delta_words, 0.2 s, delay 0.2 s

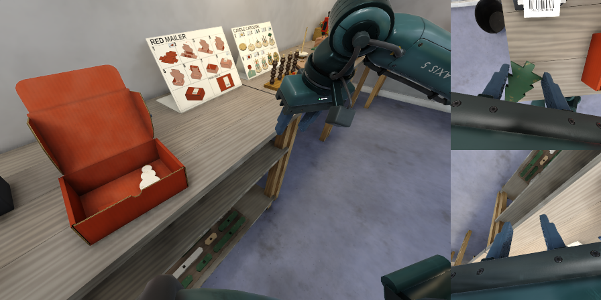R 143 227 349, -9 94 34, -97 0 -24, 45. L -485 232 98, -9 98 16, 87 0 50, 54. Base. Camera 408, 0 64 77, 100 0 0

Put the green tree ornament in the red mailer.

R right 0 tipaway 0 L right 0 tipaway 0 close 6 B493467631
